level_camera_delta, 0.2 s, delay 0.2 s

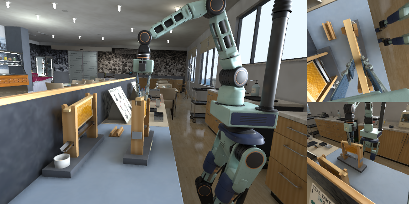R -52 117 853, -1 100 5, 100 2 -8, 23. Base. Camera 408, 1 17 99, 100 -4 0

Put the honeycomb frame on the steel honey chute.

R501515500500500500489 B500500500
